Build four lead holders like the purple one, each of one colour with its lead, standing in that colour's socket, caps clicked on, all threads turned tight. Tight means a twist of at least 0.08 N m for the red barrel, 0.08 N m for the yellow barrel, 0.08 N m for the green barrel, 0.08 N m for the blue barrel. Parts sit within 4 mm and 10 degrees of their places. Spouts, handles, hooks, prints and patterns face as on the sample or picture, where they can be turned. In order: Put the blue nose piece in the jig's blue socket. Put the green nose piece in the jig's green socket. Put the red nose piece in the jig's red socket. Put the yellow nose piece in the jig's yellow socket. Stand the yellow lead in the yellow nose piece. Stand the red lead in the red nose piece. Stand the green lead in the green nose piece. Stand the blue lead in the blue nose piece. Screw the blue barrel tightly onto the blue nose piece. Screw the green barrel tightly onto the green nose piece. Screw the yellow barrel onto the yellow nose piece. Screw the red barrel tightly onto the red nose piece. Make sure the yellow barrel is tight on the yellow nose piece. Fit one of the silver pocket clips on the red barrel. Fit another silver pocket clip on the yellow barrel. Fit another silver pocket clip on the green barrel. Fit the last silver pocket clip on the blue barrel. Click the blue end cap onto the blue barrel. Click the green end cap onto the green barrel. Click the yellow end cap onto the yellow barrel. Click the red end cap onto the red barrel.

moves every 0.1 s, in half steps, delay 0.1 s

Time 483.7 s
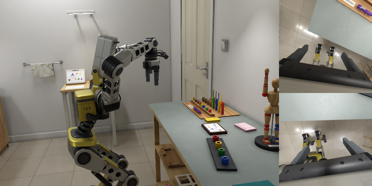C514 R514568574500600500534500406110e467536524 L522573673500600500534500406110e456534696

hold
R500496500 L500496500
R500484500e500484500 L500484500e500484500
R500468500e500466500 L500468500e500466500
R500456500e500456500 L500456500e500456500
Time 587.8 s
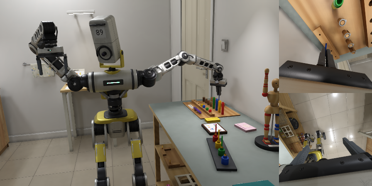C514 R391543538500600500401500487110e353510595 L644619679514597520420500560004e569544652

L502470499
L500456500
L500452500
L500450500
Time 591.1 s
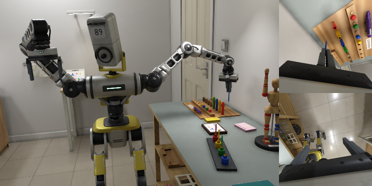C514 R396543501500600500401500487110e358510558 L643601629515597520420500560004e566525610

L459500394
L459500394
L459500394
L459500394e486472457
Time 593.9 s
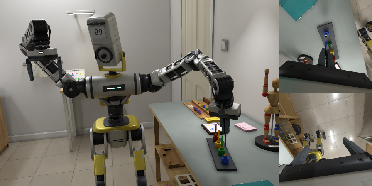C514 R396543501500600500401500487110e358510558 L583602473515597520420500560004e565534532

L498506494
hold
hold
hold
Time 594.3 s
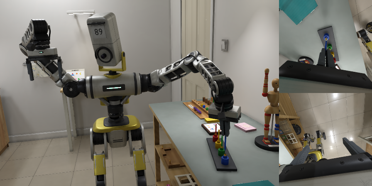C514 R396543501500600500401500487110e358510558 L582603470515597520420500560004e564535530

hold
hold
hold
L500500503
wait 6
L503514503
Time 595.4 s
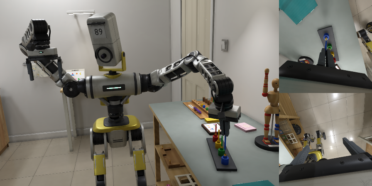C514 R396543501500600500401500487110e358510558 L582603471515597520420500560004e564535530

L504530505498500501500
L503536503
L501534502
L500538500
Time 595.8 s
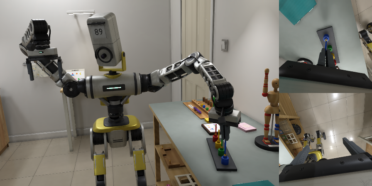C514 R396543501500600500401500487110e358510558 L582609471514597519420500560004e566537530

L500542500
L500534500
L500524500
L500512500
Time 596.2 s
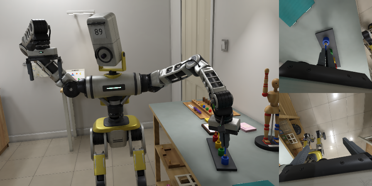C514 R396543501500600500401500487110e358510558 L582617471515597519420500560004e566540529

hold
hold
L500502500500500500513
hold
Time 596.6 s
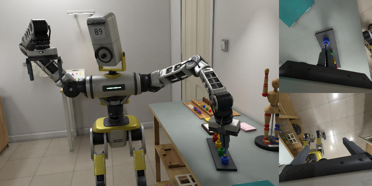C514 R396543501500600500401500487110e358510558 L582618471515597519420500560004e566540528

hold
hold
hold
hold
L500480500
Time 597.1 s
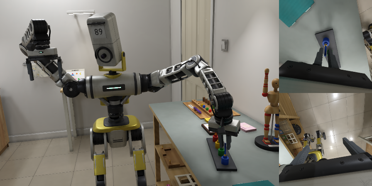C514 R396543501500600500401500487110e358510558 L582618471515597519420500560017e566540528

L501460504
L505452522498500501500
L512458547498500504500
L521472576497500503500e547478586
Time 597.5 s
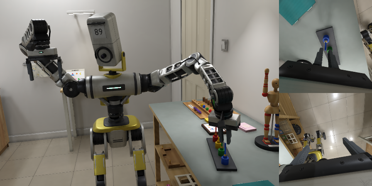C514 R396543501500600500401500487110e358510558 L583611473514597518420500560017e567536532

L527488599497500503500
L529498608
L528500606497500503500
L525502596
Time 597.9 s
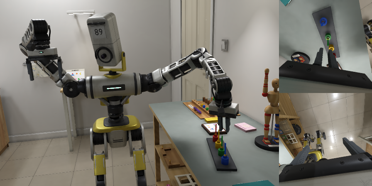C514 R396543501500600500401500487110e358510558 L588607493512598516420500560017e578533553

L523502585500500503500e537552599
L522502578500500503503e531562591
L520502572e513538579
L516500567500500500500e494494565
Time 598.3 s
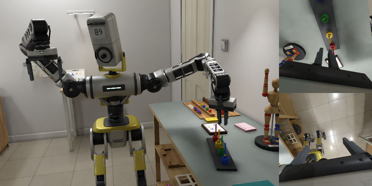C514 R396543501500600500401500487110e358510558 L593608512510599513420500560019e586543576

L519500570500500500500e478458562
L526498585498500501500e466444569
L528500601
L528502609498500504500
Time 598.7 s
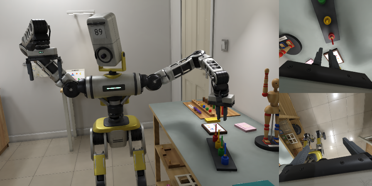C514 R396543501500600500401500487110e358510558 L597608527510599512421501561020e582537590

L529502611498500504500
L530500610497498503500
L529500608497500503503
L528502606
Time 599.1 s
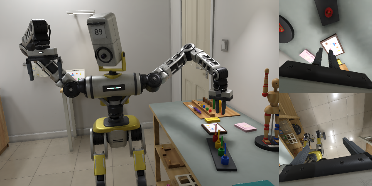C514 R396543501500600500401500487110e358510558 L604608551508599509420500561020e571529608

L528502606500500503500e456502557
L529500608498500504500e459508554
L529500608497500503500e461510550
L528500606498500501500e463512543
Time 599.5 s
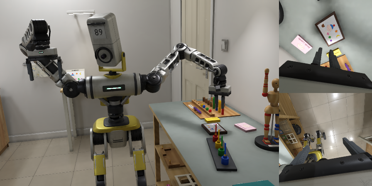C514 R396543501500600500401500487110e358510558 L610608574505600507421500561023e561529620

L527502605498500501500e470516535
L525500593498500501500e477516529
L523498582498500501500e485542538
L522500578498500501500e489592556
